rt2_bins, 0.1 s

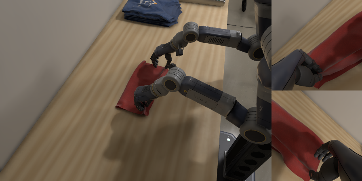R 426 -133 33, 0 0 -100, 100 2 0, 38, tips 15 20 124, 21 73 126, 4 73 125, -12 74 122, -27 76 109. L 436 125 34, -1 0 -100, -100 4 1, 0, tips 15 -37 125, 22 -51 126, 3 -51 126, -13 -47 122, -27 -49 110. Base. Camera 280 662 778, 22 -61 -76, -95 -31 -3

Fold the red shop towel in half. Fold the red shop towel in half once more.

0 128 128 131 127 128 133 154 128 128 128 128 128 128 128 128 128 128 128 128 128 128 128 128 128 128 128 128 128 255 128 128 128 128 128 128 128 128 128 128 128 128 128 128 128 128 128 128
